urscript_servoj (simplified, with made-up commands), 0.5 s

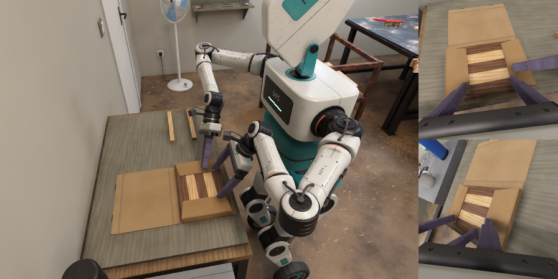R joints 95 41 -106 128 -118 43 -82, 414 1 916, 31 55 -77, 10 -83 -55, 0. L joints 84 41 -90 141 -126 89 -86, 387 97 921, 49 -12 -86, -13 -99 7, 119. Torso joints 343. Base. Camera 587 729 1666, -20 -74 -64, -96 27 -1
right: servoj([1.6582, 0.7230, -1.8547, 2.2277, -2.0675, 0.7574, -1.4288])
right: rq_move(255)
left: servoj([1.4610, 0.7090, -1.5689, 2.4667, -2.2050, 1.5572, -1.5031])
left: rq_move(18)
set_torso([0.343])
set_base([0.000, 0.000, 0.0000])

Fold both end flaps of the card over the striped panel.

right: servoj([1.7477, 0.7207, -1.8569, 2.1411, -1.8300, 0.8035, -1.5971])
left: servoj([1.4368, 0.5939, -1.6265, 2.4132, -2.2652, 1.6381, -1.4287])
left: rq_move(5)
set_base([0.000, 0.000, 0.0003])
